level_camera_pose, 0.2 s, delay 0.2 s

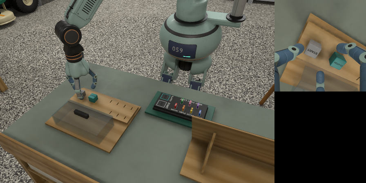R -247 543 659, 0 100 0, 89 0 -46, 70, tips 0 -43 147, 37 21 147, -38 22 147. Base. Camera 1354, -2 65 76, 100 4 0
R438636415500600500589500454070t500500500i500500500m500500500 B500500500

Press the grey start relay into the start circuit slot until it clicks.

R438640415499600499589501454070
